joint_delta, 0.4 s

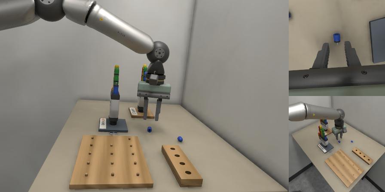R joints -10 62 -15 53 15 66 -83, 734 44 56, 0 0 -100, -99 17 0, 30. Torso joints 498. Base. Camera 577 -678 281, 17 96 -20, 98 -15 10

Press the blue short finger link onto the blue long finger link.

R502515505504500480499500 B500500500
